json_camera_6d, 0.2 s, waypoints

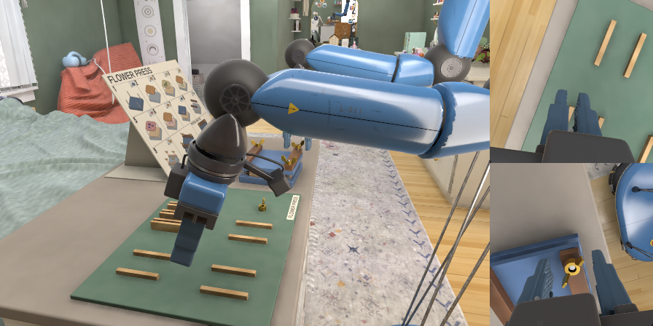R 139 -50 933, 2 93 36, 93 11 -36, 46. L -81 118 478, -33 88 36, 5 -36 93, 11. Base. Camera 362, -2 -93 -36
{"right": {"position": [0.139, -0.050, 0.933], "rotation": [0.378, -0.341, 0.861, 0.925, 0.115, -0.361], "gripper": 0.046}, "left": {"position": [-0.081, 0.118, 0.478], "rotation": [-0.944, -0.323, -0.074, 0.050, -0.359, 0.932], "gripper": 0.011}, "base": [0.000, 0.000, 0.000]}

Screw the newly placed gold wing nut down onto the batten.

{"right": {"position": [0.139, -0.050, 0.933], "rotation": [-0.085, -0.351, 0.933, 0.996, -0.057, 0.069], "gripper": 0.046}, "left": {"position": [-0.081, 0.118, 0.478], "rotation": [-0.944, -0.323, -0.074, 0.050, -0.359, 0.932], "gripper": 0.011}, "base": [0.000, 0.000, 0.000]}
